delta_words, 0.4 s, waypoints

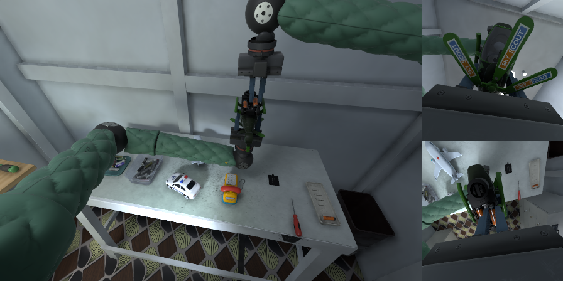R 135 229 480, 6 100 0, 98 -6 -17, 13. L 124 291 487, -1 -100 -1, -99 1 16, 57. Base. Head 9 39. Camera 689, 0 64 77, 100 0 0

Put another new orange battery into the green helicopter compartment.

R up 2 cw 1 open 15 L up 1 tipaway 0 close 10 B500500500 E502497
